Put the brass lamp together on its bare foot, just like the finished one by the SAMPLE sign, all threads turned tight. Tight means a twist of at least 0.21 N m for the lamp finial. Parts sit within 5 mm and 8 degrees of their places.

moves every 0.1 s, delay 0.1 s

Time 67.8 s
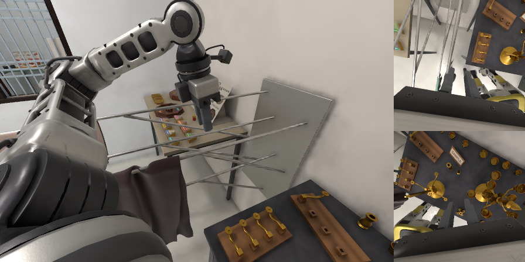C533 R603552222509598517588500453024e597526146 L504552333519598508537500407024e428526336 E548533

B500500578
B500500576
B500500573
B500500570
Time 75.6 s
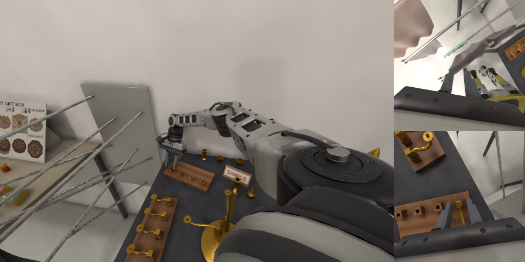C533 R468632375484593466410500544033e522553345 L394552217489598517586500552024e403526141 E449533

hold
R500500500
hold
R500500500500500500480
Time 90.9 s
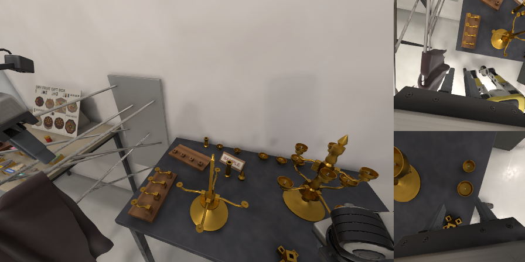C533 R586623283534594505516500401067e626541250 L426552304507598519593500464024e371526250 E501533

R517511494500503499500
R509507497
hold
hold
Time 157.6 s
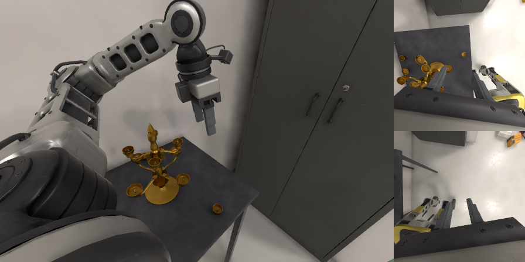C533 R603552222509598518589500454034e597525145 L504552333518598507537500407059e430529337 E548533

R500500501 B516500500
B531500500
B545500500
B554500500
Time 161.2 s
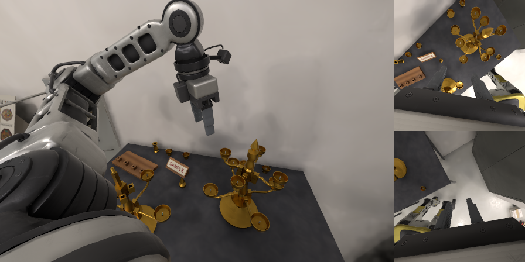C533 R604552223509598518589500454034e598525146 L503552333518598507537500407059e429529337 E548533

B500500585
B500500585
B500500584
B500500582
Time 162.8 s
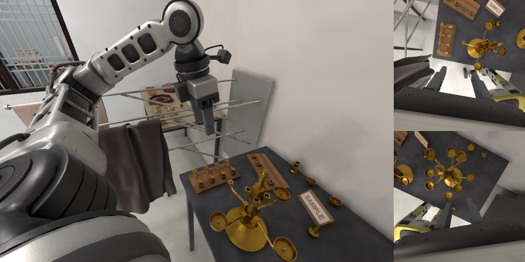C533 R604552223509598518589500454034e598525146 L504552333518598507537500407059e429529337 E548533

B500500540
B500500535
B500500530
B500500524
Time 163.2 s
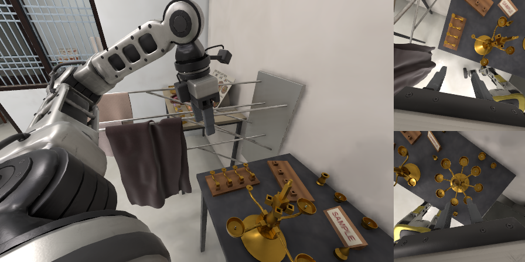C533 R604552223509598518589500454034e598525146 L504552333518598507537500407059e429529337 E548533

R500500499 B500500519
B500500514
L501500500 B500500509
B500500504
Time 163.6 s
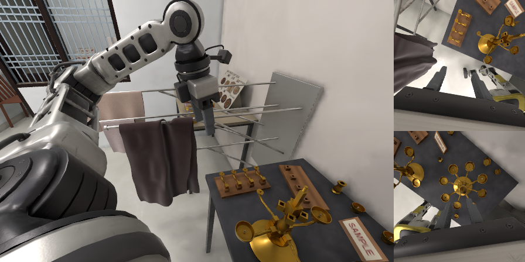C533 R603552222509598518589500454034e597525146 L504552333518598507537500407059e429529337 E548533

hold
hold
E494500
E474500
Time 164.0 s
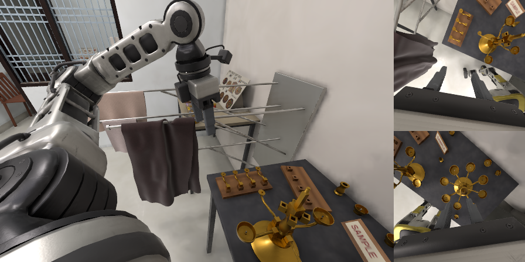C533 R603552223509598518589500454034e598525146 L504552333518598507537500407059e429529337 E548533

E443500
E410500
E382500
E366500
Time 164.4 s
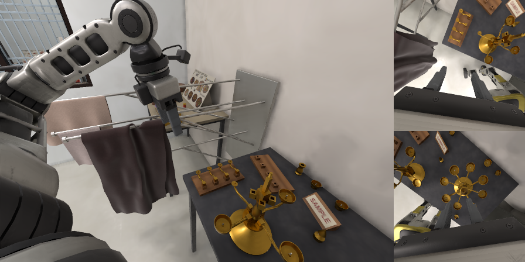C533 R601552250504598520598500478034e615525174 L477552331516598512560500420059e404529316 E533533

E362500
E373500
E395500
E429500
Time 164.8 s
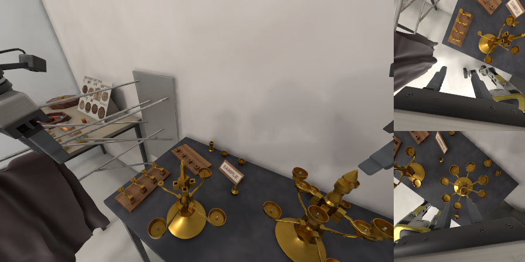C533 R573552303492598519594500535034e626525247 L424552302507598519594500466059e371529249 E500533

hold
hold
hold
hold
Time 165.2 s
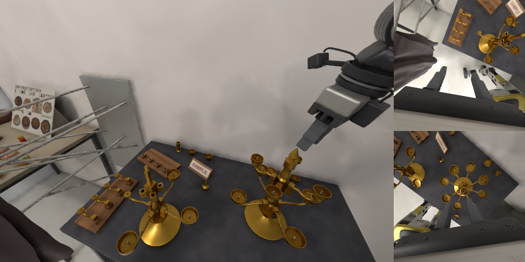C533 R558552315489598517586500552034e620525270 L412552287503598519599500484059e369529226 E489533

hold
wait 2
R508500517500501500533
R515500534501501500500
R520500544501502501500
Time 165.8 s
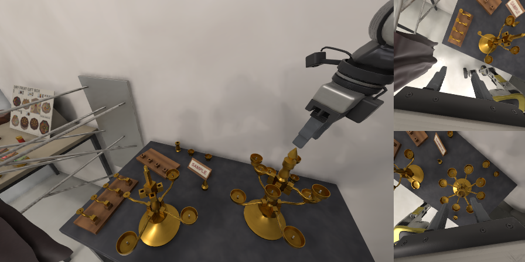C533 R560552320489598517586500551066e620525271 L412552287503598520599500484059e370529225 E489533

R522500548502503501500
R522500550502503501500
R522503550502503500500
R521514546503503500500
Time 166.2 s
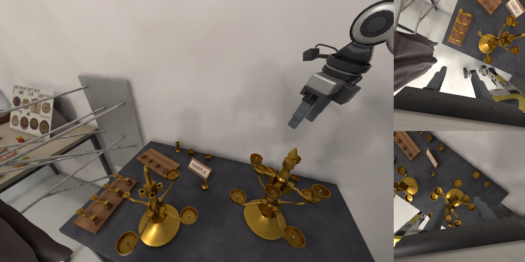C533 R569552341488597519588501548067e617524276 L412552287503598520599500484059e369529225 E489533

R519527540503503501500e495501509
R515538532503504501500
R511545525503504501500
R508550519503504501500
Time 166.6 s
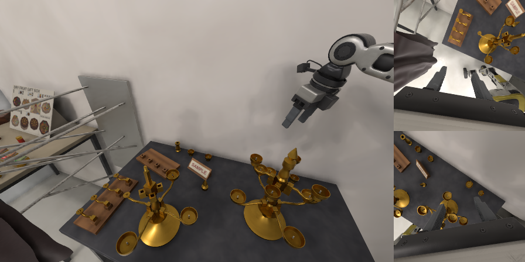C533 R577568358488597523590501543067e615526281 L412552287503598519599500484059e369529225 E489533

R506552515503504501500
R506553513503504501500
R506553513503504501500
R505553513503504501500e496509506
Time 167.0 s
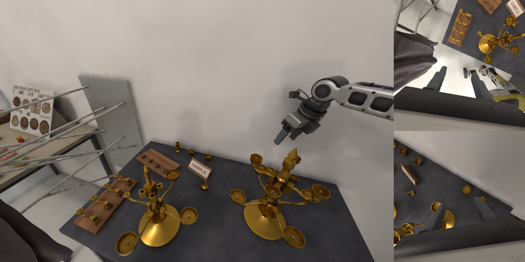C533 R580591364488595527593500538067e614532283 L412552287503598519599500484059e369529225 E489533

R505552513503503501500
R505550512503503501500
R505550511502503500500
R504544510502502500500
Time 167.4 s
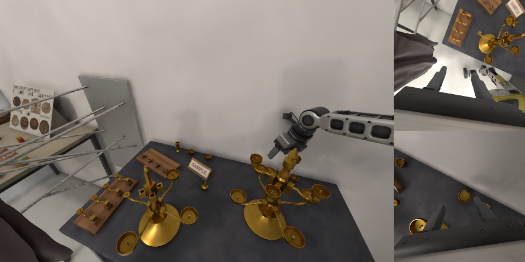C533 R582610369489594531594500534067e612536286 L412552287503598519599500484059e369529225 E489533

R503537508
R502528505501501500500
R501521503
R500512502
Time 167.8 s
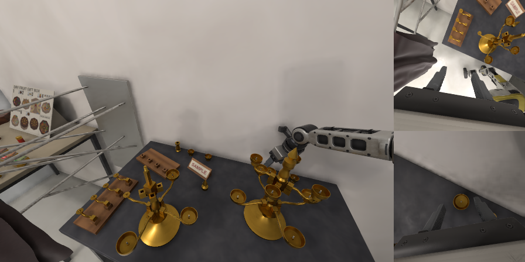C533 R583625372489594532595500532067e608542291 L412552287503598519599500484059e369529225 E489533

hold
hold
hold
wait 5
R501508500500500501500e497501504
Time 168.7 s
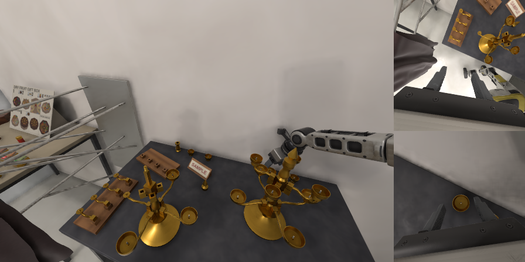C533 R583627372490594533595500532067e607544292 L412552287503598519599500484059e369529225 E489533

R502516500
R501519500
R500518500
R500514500
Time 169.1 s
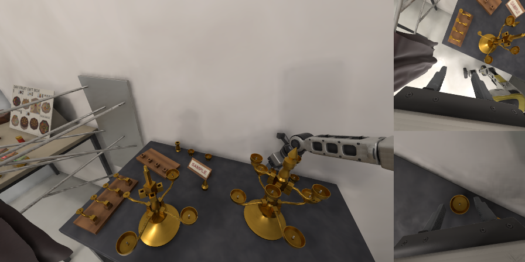C533 R584633372489594532595500532067e605545293 L412552287503598519599500484059e369529225 E489533

R500510500
R500506500
hold
hold
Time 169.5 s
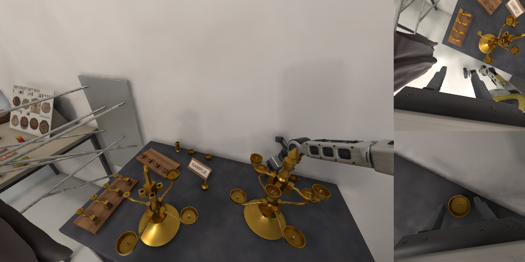C533 R584637372489594533595500532067e604548294 L412552287503598519599500484059e369529225 E489533

R500500500500500500487
hold
hold
hold
R500500500500500500460
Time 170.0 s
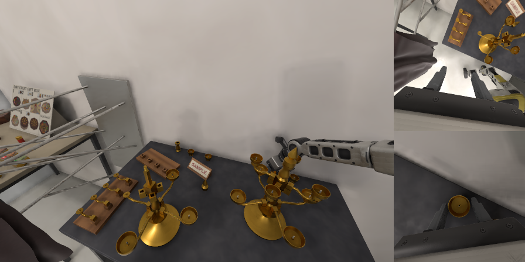C533 R584637372489594533595500532054e604548294 L412552287503598519599500484059e369529225 E489533

R500500500500500500460
R500500500500500500490
R500500500500500500490
R500499500500500500490
R500494500
R500488500
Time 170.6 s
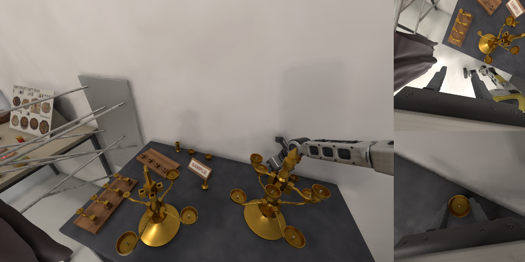C533 R584637372489594532595500532047e604548294 L412552287503598519599500484059e369529225 E489533

R500481499
R501477500
R500485500
R500495500
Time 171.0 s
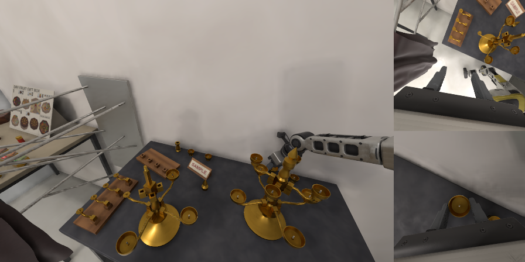C533 R584630372489594533595500532047e606545293 L412552287503598519599500484059e369529225 E489533

hold
hold
R497482497500499500500
R495463493500498500500
R495451492500496500500e513480487
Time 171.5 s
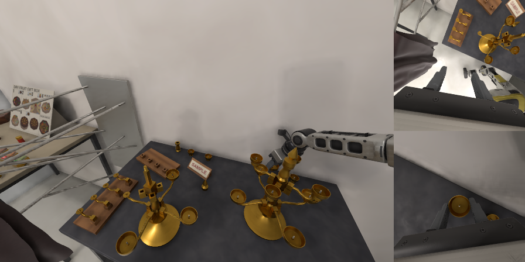C533 R583626372489594532595500532047e607543291 L412552287503598519599500484059e369529225 E489533

R496448493499493500500e511481488
R498447496499491500500e508484488
R500447498500491500500e506486491
R500446499500490500500
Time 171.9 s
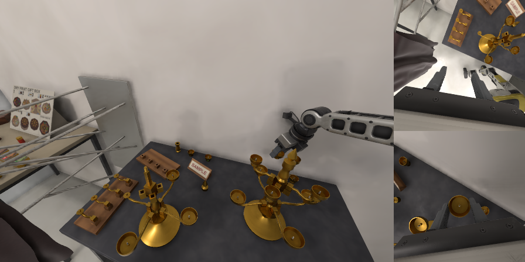C533 R582601369485594531590500543047e613534284 L412552287503598519599500484059e369529225 E489533

R497446500500489501500
R489449498499489501500
R477455494499488500500
R463468490500487499500
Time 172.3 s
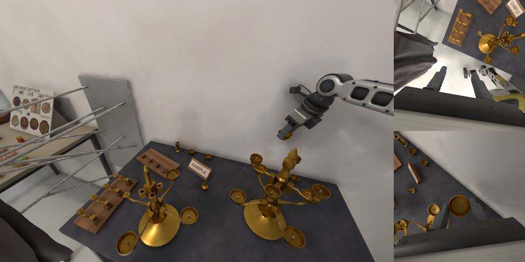C533 R580580368480594528583501555047e613530284 L412552287503598519599500484059e369529225 E489533

R453481488500487500500e492489508
R448492488500487500500
R446498489500486500500
R445501493500486501500
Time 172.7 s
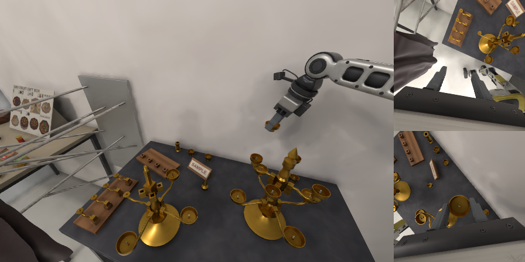C533 R561570364476594524571500570047e610525288 L412552287503598519599500484059e369529225 E489533

R444501497500486501500
R445500502500485500500e471493525
R446500507500485500500e466493526
R446500510500486501500e461497527
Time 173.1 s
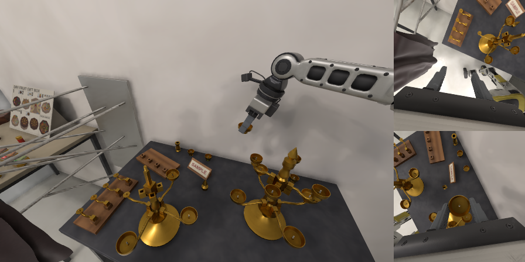C533 R537570362471594518554500584047e599524298 L412551287503598519599500484059e369529225 E489533

R446501512500486501500e458500525
R446500510501486500500e455498522
R446501505501487500500
R447502498501487500500
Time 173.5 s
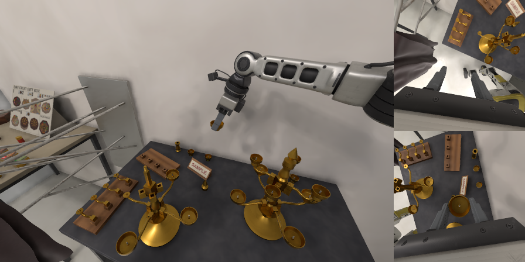C533 R510571367467594510532501595047e576523311 L412552287503598519599500484059e369529225 E489533

R447502490500487501500
R449503482500487501500
R451504476500488500500e470499504
R454505471501488500500e474497502
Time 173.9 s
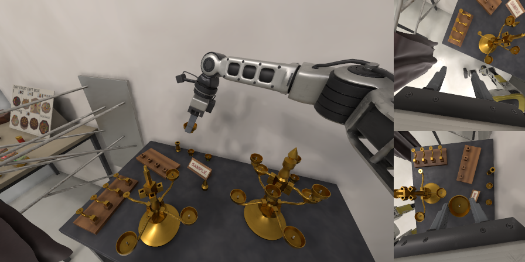C533 R487572361465594504512501599047e560524314 L412552287503598519599500484059e370529225 E489533

R456505468501489500500e476499501
R457506466500490500500e473501501
R457505466499490500500e472501499
R457506466500491500500e470501498
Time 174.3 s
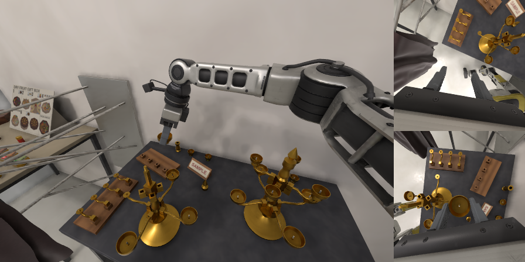C533 R469574349466594499498500600047e551524315 L412552287503598519599500484059e369529225 E489533

R457507467500493501500e469503497
R458511468500495501500e468505496
R460515471500497500500e467507494
R468526477500498500500e471513495
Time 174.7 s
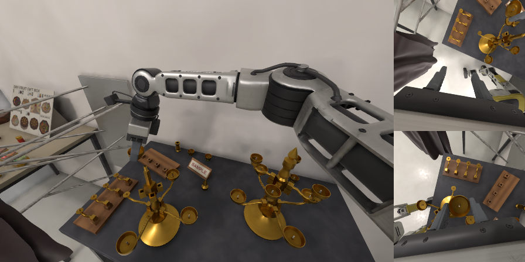C533 R451578334466594495487500599047e538525313 L412552287503598519599500484059e370529225 E489533

R477537484e480518496
R488539493
R496536499
R499530502
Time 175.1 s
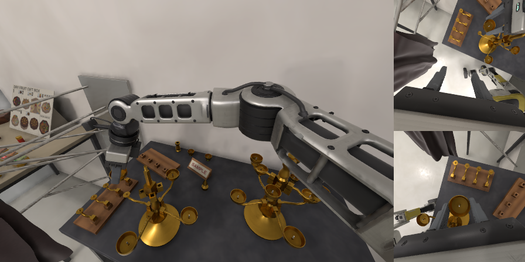C533 R440592327466594494485500599047e528532311 L412552287503598519599500484059e370529225 E489533

R500523501
R500512500
hold
R500500500
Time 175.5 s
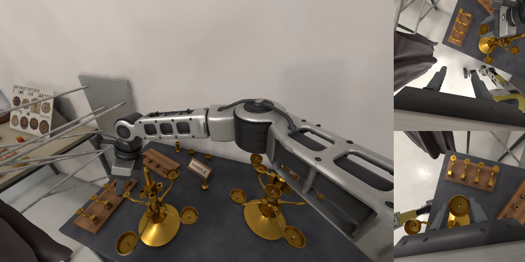C533 R440602327466594494485500599047e527538311 L412551287503598519599500484059e369529225 E489533

hold
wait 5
R500507500
R500515500
R500515500
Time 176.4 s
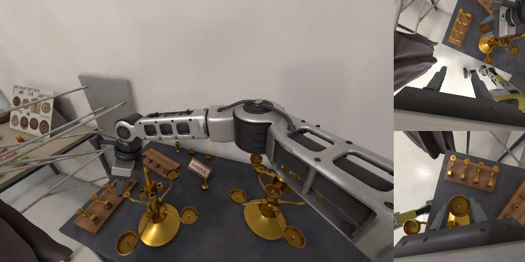C533 R440603327466594494485500599047e527539311 L412551287503598519599500484059e369529225 E489533

R500510499
R500507499
R500506500
R500505501
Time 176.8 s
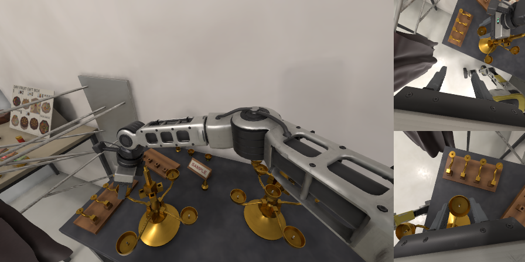C533 R439608327466594494485500599047e526542311 L412551287503598519599500484059e369529225 E489533

R500504500
R500503500
Re497497500
hold
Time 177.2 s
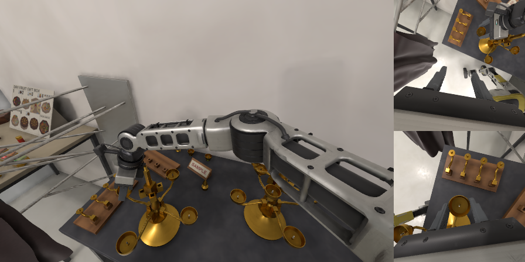C533 R439610327466594494485500599047e526543311 L412551287503598519599500484059e369529225 E489533

hold
R500500500500500500512
hold
hold
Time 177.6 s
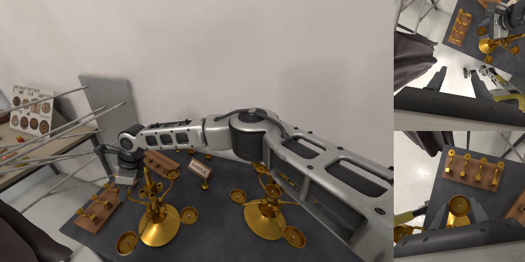C533 R439610327466594494485500599059e526542311 L412552287503598519599500484059e369529225 E489533

hold
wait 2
R504482499 L502514511500507500474
R508464499500502499500 L504528524499514500500
R514454500500504499500 L506536531498520501500
